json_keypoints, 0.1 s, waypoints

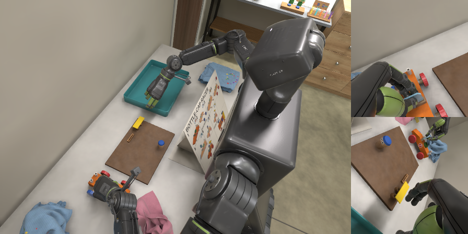R 462 -221 132, 40 0 -91, -9 100 -4, 55, tips 15 12 125, 24 82 125, 6 82 126, -10 40 66, -22 39 60. L 409 216 93, 7 -34 -94, -100 1 -8, 0, tips 15 -40 124, 24 -55 125, 6 -54 125, -10 -42 56, -22 -41 51. Base. Camera 132 454 963, 17 -60 -78, -91 -40 11
{"right": {"points": [413.0, -221.0, 241.5, 464.9, -258.0, 133.2, 458.3, -183.4, 130.4], "thumb": [14.9, 11.9, 124.5], "index": [23.7, 81.7, 125.4], "middle": [6.5, 81.8, 125.5], "ring": [-9.6, 39.9, 65.6], "little": [-21.5, 39.0, 59.6]}, "left": {"points": [400.1, 256.6, 205.2, 398.9, 215.8, 92.0, 418.8, 215.6, 93.6], "thumb": [15.4, -40.4, 124.1], "index": [23.7, -54.5, 125.2], "middle": [6.1, -53.9, 125.4], "ring": [-10.0, -42.0, 56.3], "little": [-21.8, -41.3, 51.3]}, "base": [0.0, 0.0, 0.000]}

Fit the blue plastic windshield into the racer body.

{"right": {"points": [414.2, -221.0, 241.8, 464.6, -258.5, 132.9, 458.8, -183.8, 130.3], "thumb": [14.9, 12.0, 124.5], "index": [24.0, 82.1, 125.4], "middle": [6.5, 82.1, 125.5], "ring": [-9.6, 40.0, 65.4], "little": [-21.4, 39.0, 59.7]}, "left": {"points": [400.1, 256.1, 199.5, 398.8, 215.9, 86.0, 418.7, 215.9, 87.5], "thumb": [16.4, -50.1, 120.8], "index": [22.7, -50.0, 123.6], "middle": [5.6, -50.2, 123.5], "ring": [-10.1, -42.2, 56.1], "little": [-21.1, -40.5, 51.9]}, "base": [0.3, 0.3, 0.000]}
